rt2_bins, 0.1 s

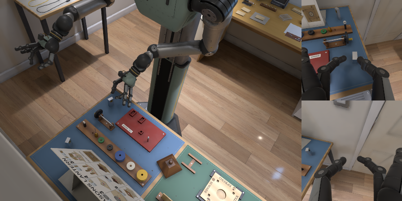R 558 -341 1072, 86 8 -50, 21 -95 22, 27, tips 0 -23 145, 23 103 129, 0 22 147, -23 103 129. L 335 -51 898, 75 -16 -65, -26 -96 -6, 26, tips 0 23 145, 23 -102 129, 0 -21 147, -23 -102 129. Base. Camera 845 508 1847, -51 -33 -79, -64 76 9

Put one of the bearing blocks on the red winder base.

0 128 128 128 128 128 128 201 128 128 128 128 128 128 128 128 128 128 128 128 126 125 125 125 130 131 202 128 128 128 128 128 128 128 128 128 128 128 128 128 128 128
